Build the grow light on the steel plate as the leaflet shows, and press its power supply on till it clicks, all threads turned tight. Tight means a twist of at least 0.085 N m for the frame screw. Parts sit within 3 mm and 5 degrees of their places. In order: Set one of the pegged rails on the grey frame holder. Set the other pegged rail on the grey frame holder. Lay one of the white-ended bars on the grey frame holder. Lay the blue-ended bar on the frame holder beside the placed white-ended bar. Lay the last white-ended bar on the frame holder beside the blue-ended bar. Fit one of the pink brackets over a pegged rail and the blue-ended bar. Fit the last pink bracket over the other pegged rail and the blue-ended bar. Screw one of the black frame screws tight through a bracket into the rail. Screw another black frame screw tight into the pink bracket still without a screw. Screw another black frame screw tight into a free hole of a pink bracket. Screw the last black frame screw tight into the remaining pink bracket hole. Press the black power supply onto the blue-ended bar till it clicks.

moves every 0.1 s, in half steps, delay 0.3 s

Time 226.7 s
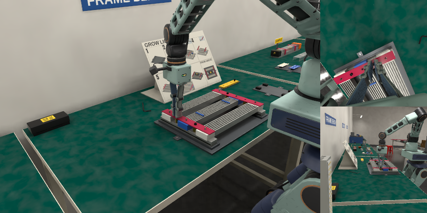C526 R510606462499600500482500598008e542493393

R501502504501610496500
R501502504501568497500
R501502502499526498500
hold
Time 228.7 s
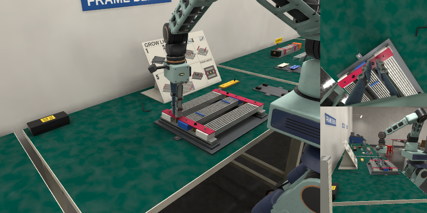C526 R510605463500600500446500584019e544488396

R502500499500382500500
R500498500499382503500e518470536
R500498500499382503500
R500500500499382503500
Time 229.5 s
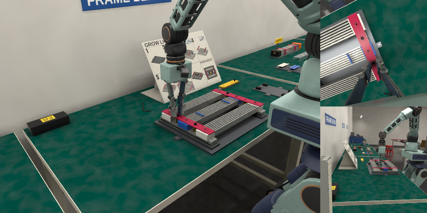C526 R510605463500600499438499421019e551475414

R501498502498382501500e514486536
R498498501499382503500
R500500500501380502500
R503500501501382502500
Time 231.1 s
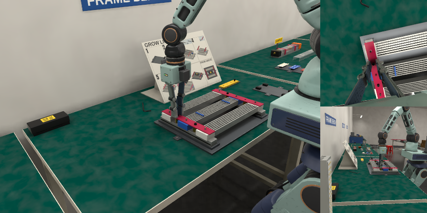C526 R510606463500600501572499569013e561468440

hold
R503500501500508500500
R503500501500550500500
R503500501499594498500
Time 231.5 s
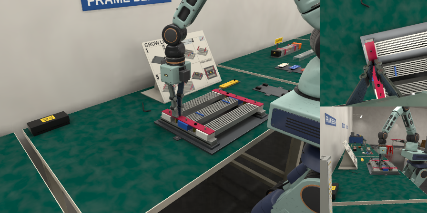C526 R510606462500600501572500569008e561468440

R502500499501614497500e483506461
R500500500501618497500
R500500500501620497500e480508458
R500500500501620497500
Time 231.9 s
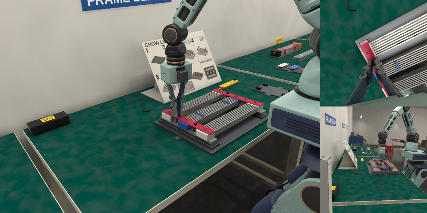C526 R510606463500600500596500529008e559469435

R497502499501618497500
R497502499501618497500e481514460
R496502499501618497500
R496502501501618497500
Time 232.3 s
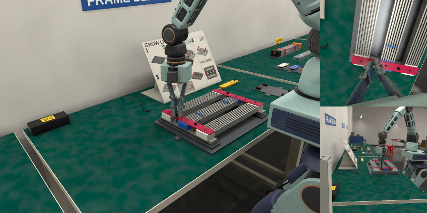C526 R510606463500600500582500443008e556470427

R496502501502618499500e481518460
R496502501502618499500
R494502502501618497500
R495502504501620497500e478524459
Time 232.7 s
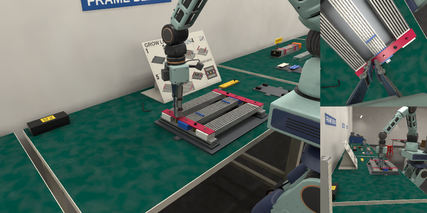C526 R511606462501600499506499400008e552473419

R495502504502618499500
R496502506502618499500e483528459
R496502506502618499500
R496502506503618497500
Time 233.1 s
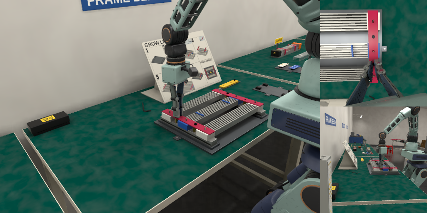C526 R510606462500600499419500442008e549478410

R497502505503618497500e481534460
R498502507503618497500
R498502507504618499500e482536464
R500502506503620497500
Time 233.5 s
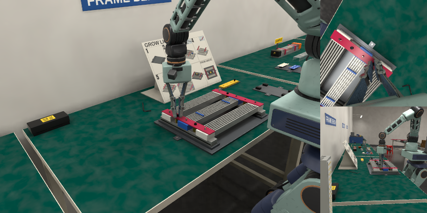C526 R510606462500600499401500516008e545484401

R500502506501618497500e485540467
R500504506501620497500
R502504506503620497500
R501504504503618495500e487540473
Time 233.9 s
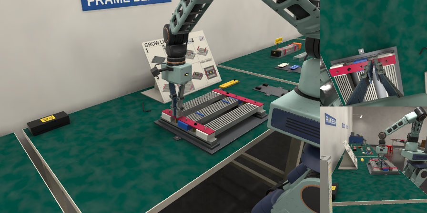C526 R510606462500600499451500587008e542492394

R501502504501620497500
R501502504501612497500e488536481
R501502504499570498500
hold
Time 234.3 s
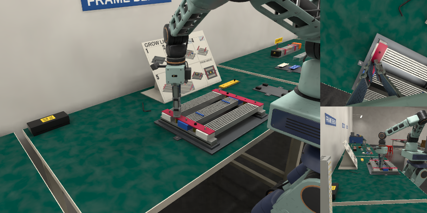C526 R510606462500600500548500588008e540499389

hold
hold
R501502502502500499510
hold
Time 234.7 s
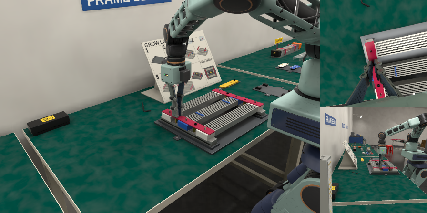C526 R510606462500600500572500569008e539502387

R501504502
hold
R503502501499474498500
R503498501500430500500e506480513
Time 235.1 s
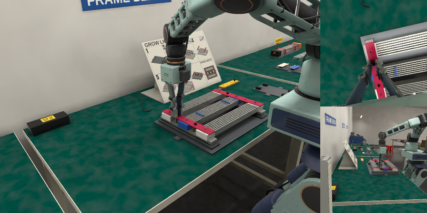C526 R510606462500600501572500569018e539502387

R503496501499398503500
R502496499498390501500e509466522
R500498500498388501500
R500500500501390502500e512468523
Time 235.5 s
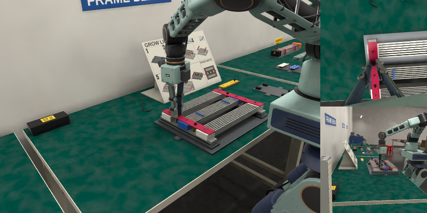C526 R510606463500600501545499589018e540498389

R502500499501388502500
R501500497499390503500e512468525
R500500500499388503500
R500500500501388502500
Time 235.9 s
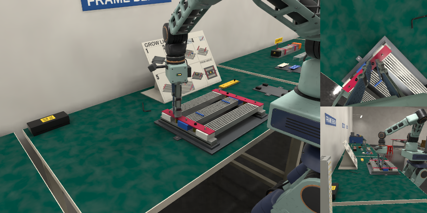C526 R510605463500600501454499589018e543490394

R500498500501390502500e514470531
R500498500498390501500
R500500500498388501500
R500500500501390502500e515476533
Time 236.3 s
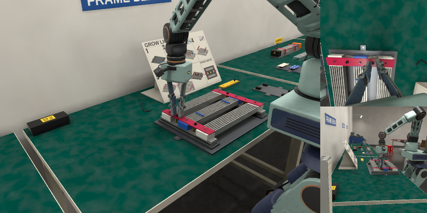C526 R510605463499600500406499535018e546483401

R500498500501390502500
R500498500499390503500
R500500500498390501500e516480535
R502500499500390500500
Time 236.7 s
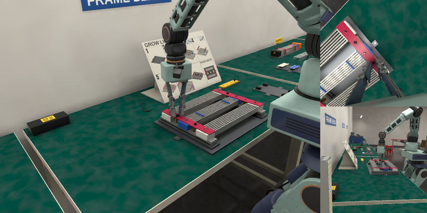C526 R510605463500600500411500454018e549478409

R499502498501390502500
R500506500499390503500e510488537
R501508502498414501500
R498504501500460500500
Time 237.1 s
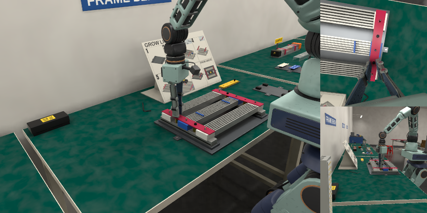C526 R510605462500600500475500403018e553473417

R499504498500490500482
hold
hold
R499502503
